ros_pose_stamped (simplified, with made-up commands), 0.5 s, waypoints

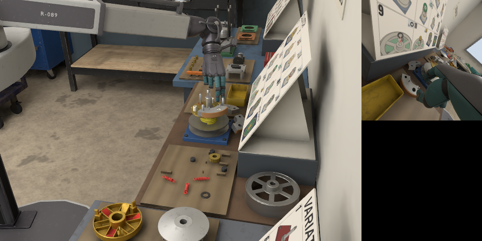R 739 166 66, 2 -8 -100, 4 -100 8, 39, tips 16 45 119, 21 99 120, 4 99 123, -8 27 81, -16 28 72. Base. Camera 625 -1052 660, -2 87 -50, 100 0 -4
pose: {position: {x: 0.7386, y: 0.1658, z: 0.0665}, orientation: {x: 0.999, y: 0.019, z: 0.009, w: 0.040}}
gripper: {position: 0.0388}
thumb: {thumb_x: 0.0160, thumb_y: 0.0454, thumb_z: 0.1191}
index: {index_x: 0.0211, index_y: 0.0994, index_z: 0.1204}
middle: {middle_x: 0.0038, middle_y: 0.0989, middle_z: 0.1226}
ring: {ring_x: -0.0082, ring_y: 0.0266, ring_z: 0.0809}
little: {little_x: -0.0164, little_y: 0.0276, little_z: 0.0721}
base: {forward: 0.0000, left: 0.0000, turn_left: 0.000}

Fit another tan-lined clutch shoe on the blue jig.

pose: {position: {x: 0.7539, y: 0.1671, z: 0.0371}, orientation: {x: 0.999, y: 0.011, z: 0.008, w: 0.044}}
gripper: {position: 0.0385}
thumb: {thumb_x: 0.0161, thumb_y: 0.0446, thumb_z: 0.1198}
index: {index_x: 0.0211, index_y: 0.0992, index_z: 0.1207}
ring: {ring_x: -0.0083, ring_y: 0.0261, ring_z: 0.0784}
little: {little_x: -0.0159, little_y: 0.0282, little_z: 0.0730}
base: {forward: 0.0000, left: -0.0001, turn_left: 0.000}
